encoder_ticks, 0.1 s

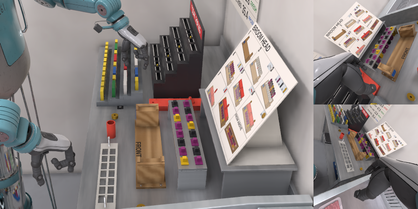R joints -27 32 29 119 65 -74 -43, 279 -388 227, 0 0 -100, 82 58 0, 40, tips 15 9 125, 16 84 125, 6 44 74. L joints 27 40 -42 102 35 -59 19, 471 205 216, 0 0 -100, -92 39 0, 34, tips 15 -13 124, 15 -81 125, 6 -44 74. Torso joints 538. Base. Camera 461 -1185 899, 5 85 -52, 100 -5 2
1736,2409,2383,3402,2788,1206,1561,40,15,9,125,16,84,125,6,44,74,2351,2500,1574,3203,2444,1374,2265,34,15,-13,124,15,-81,125,6,-44,74,538,0,0,2048

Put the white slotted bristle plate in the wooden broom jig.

1798,2391,2265,3388,2731,1218,1549,40,15,9,124,16,84,125,6,44,74,2368,2524,1573,3131,2524,1435,2171,34,15,-13,124,15,-81,125,6,-44,75,538,0,0,2048
